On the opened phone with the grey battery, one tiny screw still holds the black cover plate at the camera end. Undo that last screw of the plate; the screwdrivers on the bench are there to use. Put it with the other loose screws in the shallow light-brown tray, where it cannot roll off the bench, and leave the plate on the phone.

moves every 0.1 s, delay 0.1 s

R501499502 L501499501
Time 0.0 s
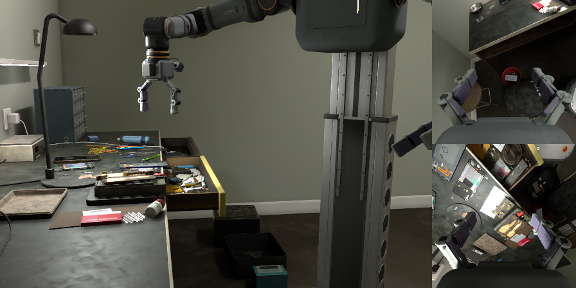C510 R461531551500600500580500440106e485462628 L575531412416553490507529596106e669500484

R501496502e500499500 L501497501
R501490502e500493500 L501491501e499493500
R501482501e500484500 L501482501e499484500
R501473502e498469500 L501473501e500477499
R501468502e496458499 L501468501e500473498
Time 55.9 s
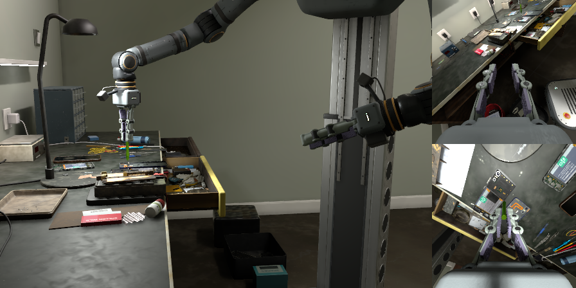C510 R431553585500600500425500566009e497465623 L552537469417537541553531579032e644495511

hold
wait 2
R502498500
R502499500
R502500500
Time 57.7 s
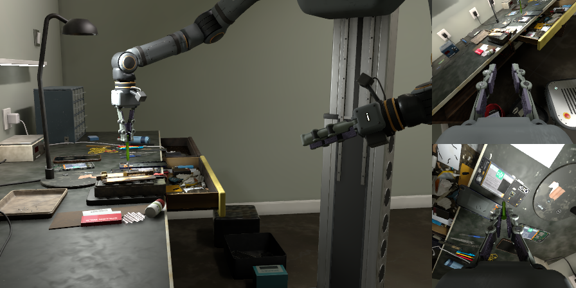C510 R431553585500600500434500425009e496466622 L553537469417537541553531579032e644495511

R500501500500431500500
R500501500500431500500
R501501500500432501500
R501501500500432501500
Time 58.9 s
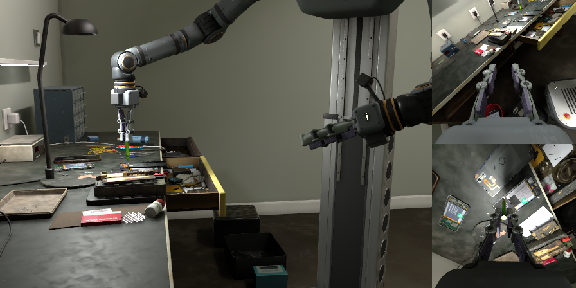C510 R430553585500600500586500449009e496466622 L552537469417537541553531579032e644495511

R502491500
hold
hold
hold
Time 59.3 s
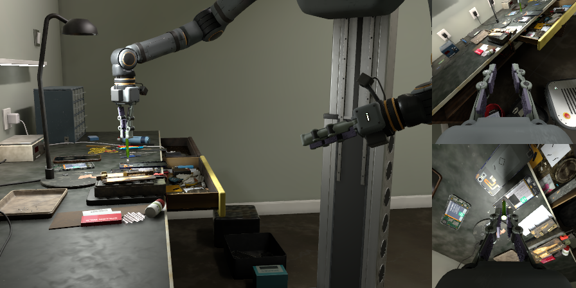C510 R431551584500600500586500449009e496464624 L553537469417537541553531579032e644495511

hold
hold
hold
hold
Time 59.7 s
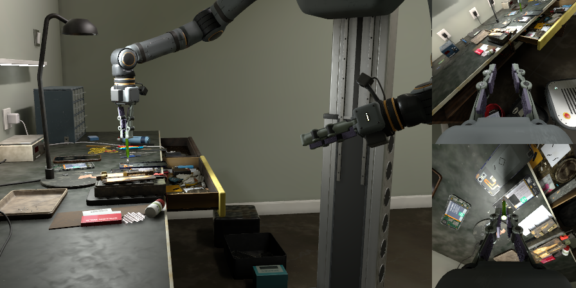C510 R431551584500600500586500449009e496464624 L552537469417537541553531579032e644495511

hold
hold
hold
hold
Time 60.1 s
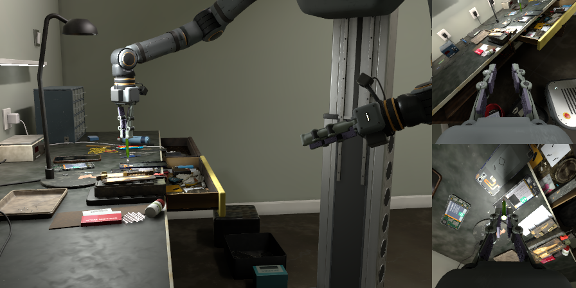C510 R431551584500600500586500449009e496464624 L552537469417537541553531579032e644495511

hold
hold
hold
hold
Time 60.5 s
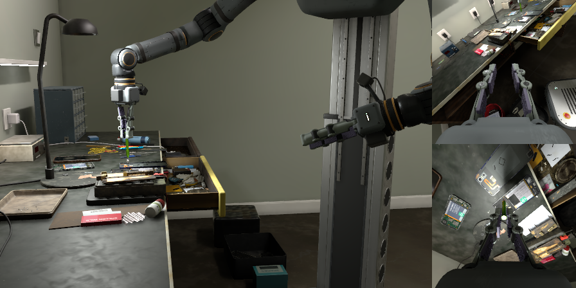C510 R431551584500600500586500449009e496464624 L553537469417537541553531579032e644495511

hold
hold
hold
hold
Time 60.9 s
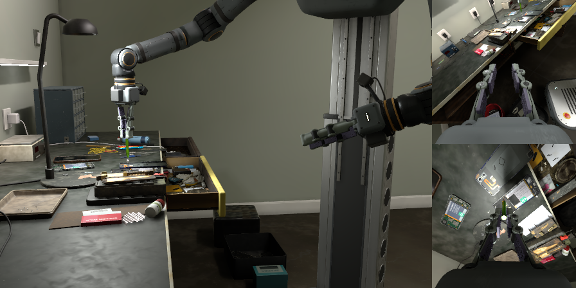C510 R431551584500600500586500449009e496464624 L552537469417537541553531579032e644495511

hold
hold
hold
hold
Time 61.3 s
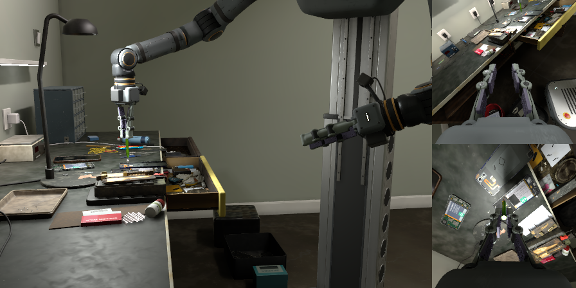C510 R431551584500600500586500449009e496464624 L552537469417537541553531579032e644495511

hold
hold
hold
hold
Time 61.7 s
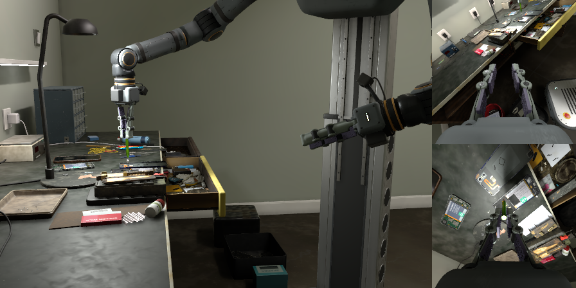C510 R431551584500600500586500449009e496464624 L552537469417537541553531579032e644495511

hold
hold
hold
hold
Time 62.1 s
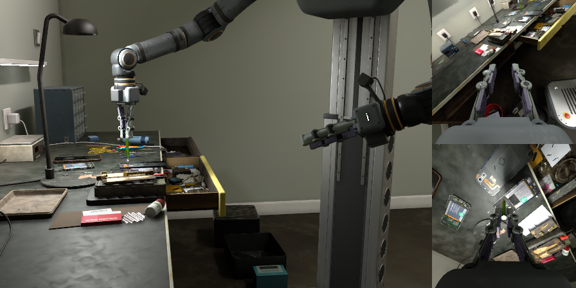C510 R431551584500600500586500449009e496464624 L552537469417537541553531579032e644495511

hold
hold
hold
hold
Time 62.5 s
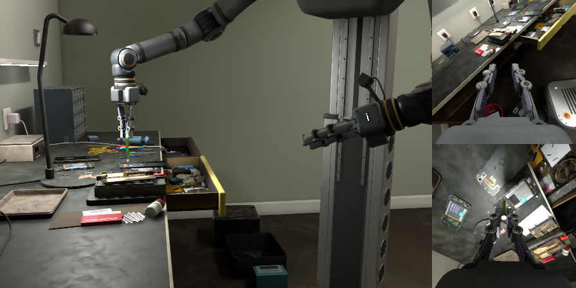C510 R431551584500600500586500449009e496464624 L552537469417537541553531579032e644495511

hold
hold
hold
hold
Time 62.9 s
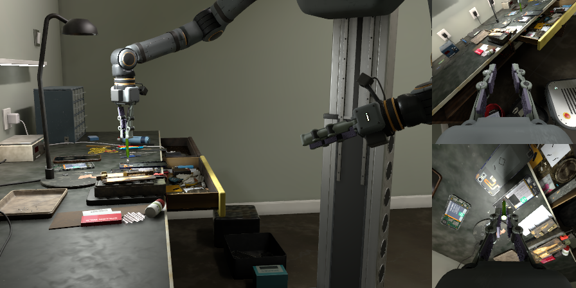C510 R431551584500600500586500449009e496464624 L552537469417537541553531579032e644495511

hold
hold
hold
hold
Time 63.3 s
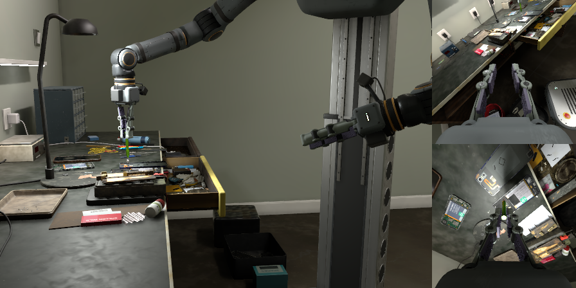C510 R431551584500600500586500449009e496464624 L552537469417537541553531579032e644495511

hold
hold
hold
hold
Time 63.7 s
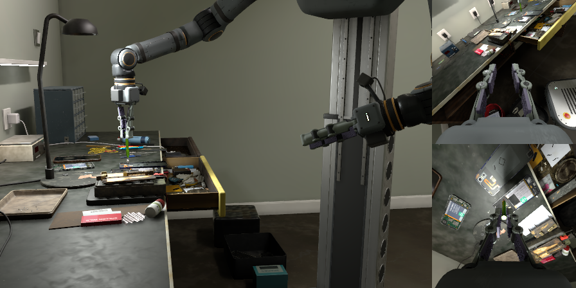C510 R431551584500600500586500449009e496464624 L552537469417537541553531579032e644495511

hold
hold
hold
hold
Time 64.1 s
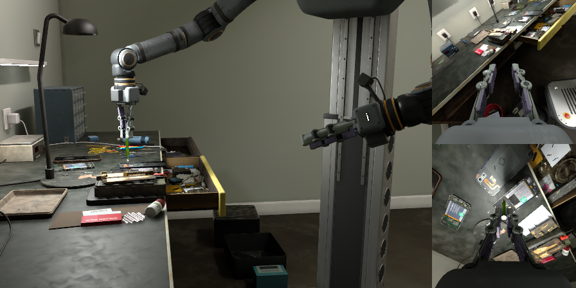C510 R431551584500600500586500449009e496464624 L552537469417537541553531579032e644495511

hold
hold
hold
hold
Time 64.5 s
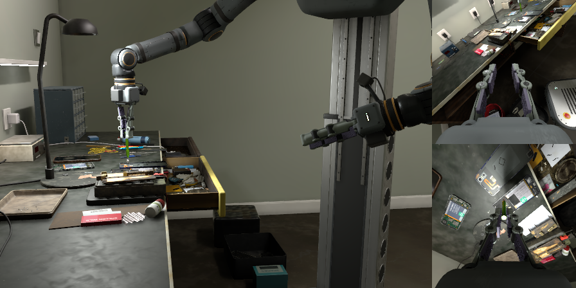C510 R431551584500600500586500449009e496464624 L552537469417537541553531579032e644495511

hold
hold
hold
hold
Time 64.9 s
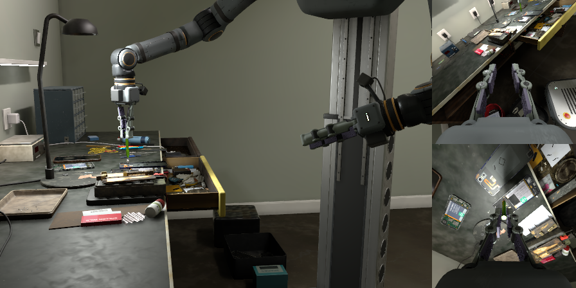C510 R431551584500600500586500449009e496464624 L552537469417537541553531579032e644495511

hold
hold
hold
hold
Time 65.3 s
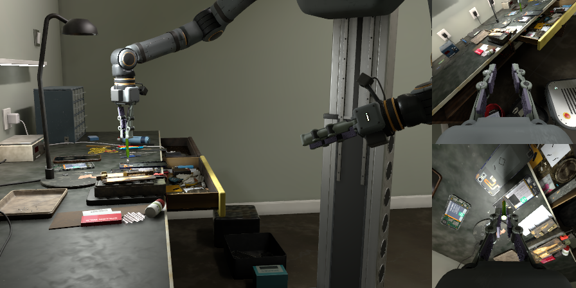C510 R431551584500600500586500449009e496464624 L552537469417537541553531579032e644495511

hold
hold
hold
hold
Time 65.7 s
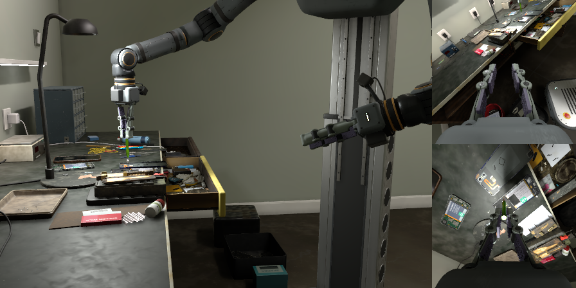C510 R431551584500600500586500449009e496464624 L552537469417537541553531579032e644495511

hold
hold
hold
hold
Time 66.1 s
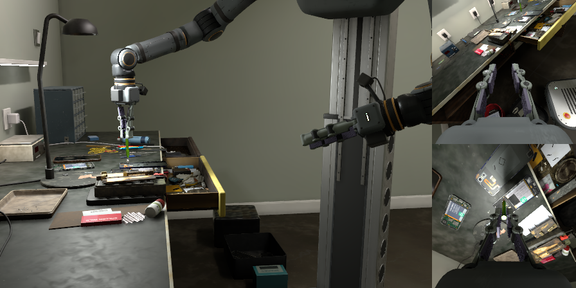C510 R431551584500600500586500449009e496464624 L552537469417537541553531579032e644495511

hold
hold
hold
hold
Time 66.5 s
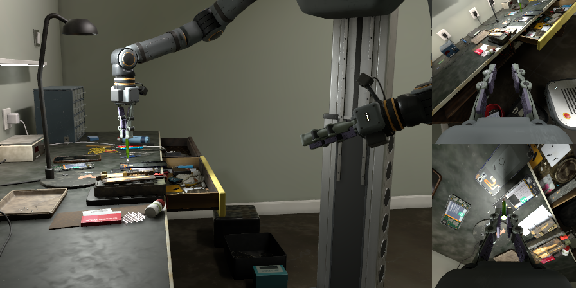C510 R431551584500600500586500449009e496464624 L552537469417537541553531579032e644495511

hold
hold
hold
hold
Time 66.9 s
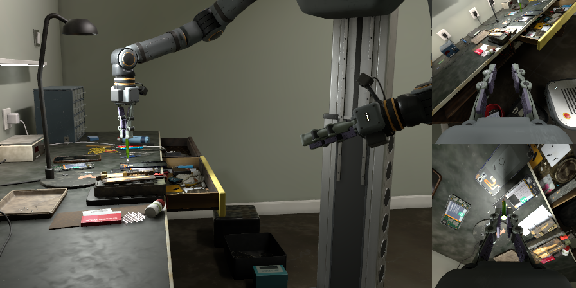C510 R431551584500600500586500449009e496464624 L552537469417537541553531579032e644495511

hold
hold
hold
hold
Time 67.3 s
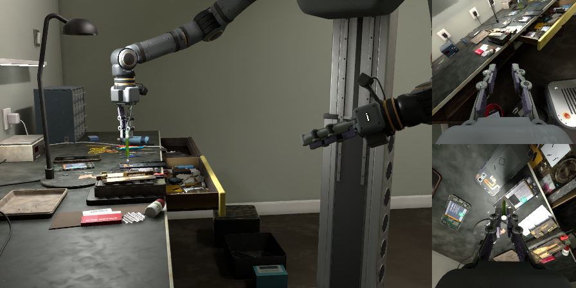C510 R431551584500600500586500449009e496464624 L552537469417537541553531579032e644495511

hold
hold
hold
hold
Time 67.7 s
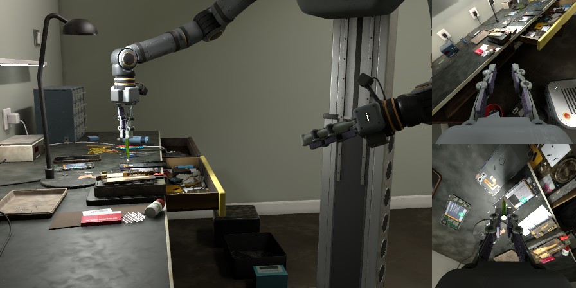C510 R431551584500600500586500449009e496464624 L552537469417537541553531579032e644495511

hold
hold
hold
hold
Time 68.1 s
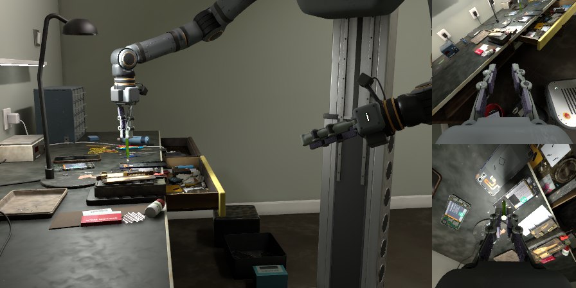C510 R431551584500600500586500449009e496464624 L552537469417537541553531579032e644495511

hold
hold
hold
hold
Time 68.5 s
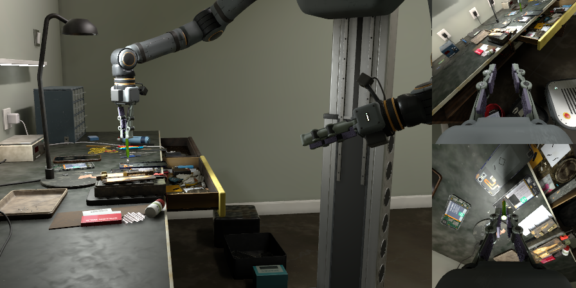C510 R431551584500600500586500449009e496464624 L552537469417537541553531579032e644495511

hold
hold
hold
hold
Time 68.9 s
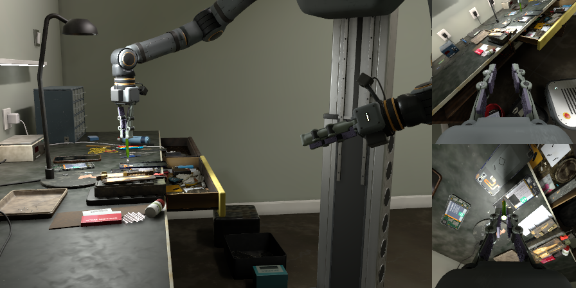C510 R431551584500600500586500449009e496464624 L552537469417537541553531579032e644495511

hold
hold
hold
hold
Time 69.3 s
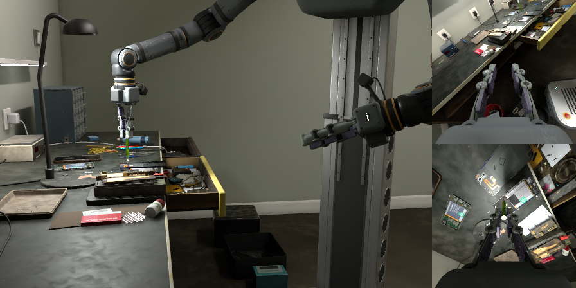C510 R431551584500600500586500449009e496464624 L552537469417537541553531579032e644495511

hold
hold
hold
hold
